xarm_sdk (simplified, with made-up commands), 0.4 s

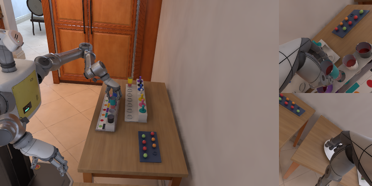R 407 -388 226, 0 0 -100, 100 0 0, 104, tips 9 -10 133, 25 112 135, 7 113 135, -11 113 131. L 550 249 153, 0 0 -100, -99 13 0, 35, tips 14 -23 134, 26 -75 136, 7 -74 135, -11 -47 60. Base. Camera 728 -884 908, 0 86 -52, 99 6 10
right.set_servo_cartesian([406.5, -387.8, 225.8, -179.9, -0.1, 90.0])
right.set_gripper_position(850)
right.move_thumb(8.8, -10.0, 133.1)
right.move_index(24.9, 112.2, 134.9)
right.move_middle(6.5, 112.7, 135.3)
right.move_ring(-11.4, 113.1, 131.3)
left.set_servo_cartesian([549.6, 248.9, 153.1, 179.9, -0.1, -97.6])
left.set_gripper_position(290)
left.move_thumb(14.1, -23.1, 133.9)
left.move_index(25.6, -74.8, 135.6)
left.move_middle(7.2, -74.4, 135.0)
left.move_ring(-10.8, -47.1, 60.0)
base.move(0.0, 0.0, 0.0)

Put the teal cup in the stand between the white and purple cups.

right.set_servo_cartesian([406.5, -387.7, 225.8, -179.8, -0.1, 90.0])
left.set_servo_cartesian([550.6, 246.7, 118.5, 179.8, -0.1, -97.6])
left.set_gripper_position(170)
left.move_thumb(14.7, -36.4, 131.3)
left.move_index(24.6, -66.9, 134.0)
left.move_middle(6.2, -69.4, 134.0)
left.move_ring(-10.8, -46.5, 60.4)
